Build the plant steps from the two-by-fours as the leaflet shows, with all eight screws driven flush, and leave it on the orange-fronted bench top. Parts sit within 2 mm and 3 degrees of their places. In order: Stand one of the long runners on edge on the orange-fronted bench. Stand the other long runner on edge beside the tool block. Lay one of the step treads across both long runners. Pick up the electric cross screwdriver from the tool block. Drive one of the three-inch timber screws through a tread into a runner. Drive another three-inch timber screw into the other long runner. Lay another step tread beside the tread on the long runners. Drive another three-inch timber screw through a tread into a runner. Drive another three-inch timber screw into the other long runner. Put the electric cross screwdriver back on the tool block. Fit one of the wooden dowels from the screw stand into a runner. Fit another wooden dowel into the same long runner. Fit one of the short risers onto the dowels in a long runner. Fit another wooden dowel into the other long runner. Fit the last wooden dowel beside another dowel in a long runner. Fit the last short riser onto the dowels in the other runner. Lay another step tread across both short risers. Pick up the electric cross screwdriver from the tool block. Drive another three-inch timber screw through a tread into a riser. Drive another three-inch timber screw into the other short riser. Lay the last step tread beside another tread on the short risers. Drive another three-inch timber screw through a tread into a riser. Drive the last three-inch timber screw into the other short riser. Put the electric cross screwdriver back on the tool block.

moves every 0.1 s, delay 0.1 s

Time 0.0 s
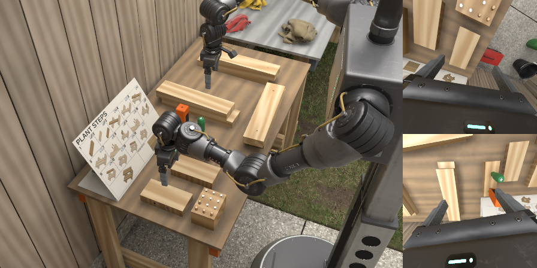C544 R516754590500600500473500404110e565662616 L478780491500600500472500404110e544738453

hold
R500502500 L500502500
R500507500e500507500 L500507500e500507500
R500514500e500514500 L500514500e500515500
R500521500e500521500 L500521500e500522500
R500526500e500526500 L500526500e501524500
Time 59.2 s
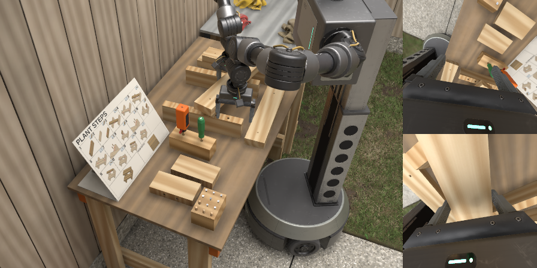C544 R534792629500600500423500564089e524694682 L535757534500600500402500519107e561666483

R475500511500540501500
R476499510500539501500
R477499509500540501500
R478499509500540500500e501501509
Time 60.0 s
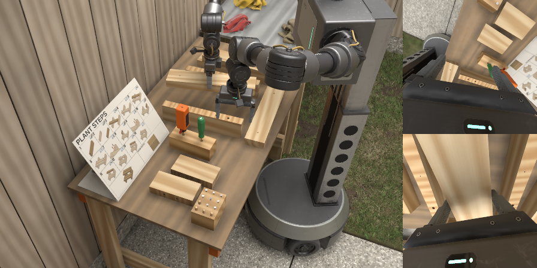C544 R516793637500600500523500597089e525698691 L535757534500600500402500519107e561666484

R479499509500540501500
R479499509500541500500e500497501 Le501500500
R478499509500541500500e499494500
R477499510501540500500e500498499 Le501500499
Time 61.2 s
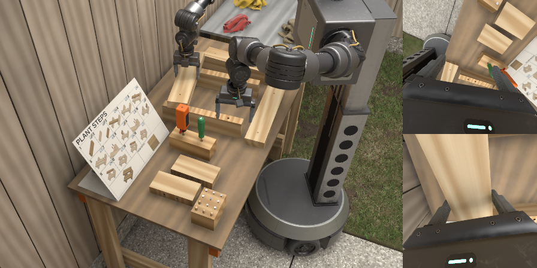C544 R488796649501600500597500477089e525703691 L535757534500600500402500519107e561666484

R496510502
hold
hold
R501497499500500500500
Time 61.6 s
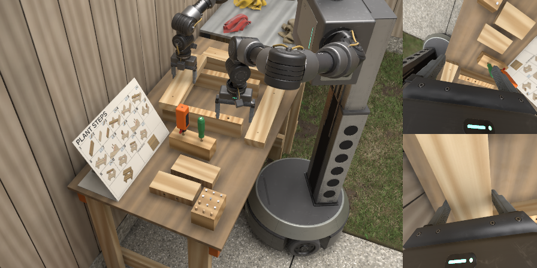C544 R486801650500600500595500468089e525707689 L534757534500600500402500519107e561666484

R501498499500501500500
R501498500
hold
hold
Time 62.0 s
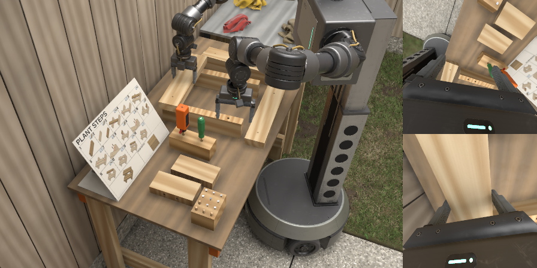C544 R486801650500600500594500467089e525707689 L534757534500600500402500519107e561666484

hold
hold
R500498499500501500500
hold
hold
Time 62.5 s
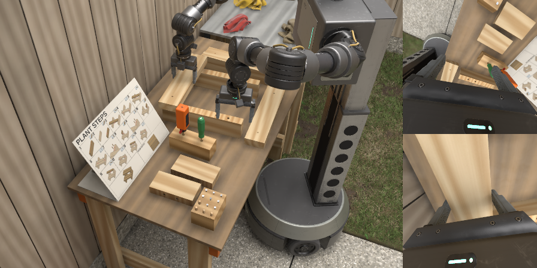C544 R486801650500600500594500466089e525707689 L535757534500600500402500519107e561666484

hold
R501504500
R501509501
R501508501
hold
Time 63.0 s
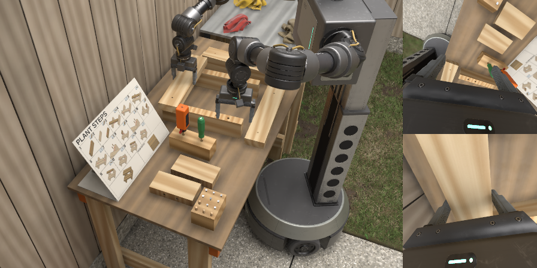C544 R486804650500600500594500466089e525708689 L535757534500600500402500519107e561666484

hold
R501500500500500500517 L491502508500507500460
R501497500 L480505516500515500460
R501481500 L471507523500524500460
